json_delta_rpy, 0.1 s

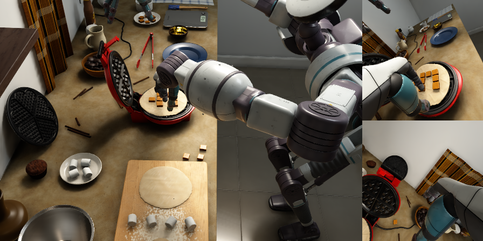R 798 -94 313, 0 0 -100, 100 0 0, 119, tips 21 -14 152, 30 130 154, 6 130 155. L 685 138 108, 1 -1 -100, -33 94 -2, 15, tips 21 -33 154, 23 -83 155, 9 -54 93. Camera 727 1211 999, -6 -74 -67, -100 9 0

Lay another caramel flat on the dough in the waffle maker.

{"right": {"position": {"x": 0.0, "y": -0.2, "z": 0.0}}, "left": {"position": {"x": -14.0, "y": 16.7, "z": -3.5}, "rotation": {"roll": 0.1, "pitch": -0.1, "yaw": 7.3}, "grip": 0.13}}
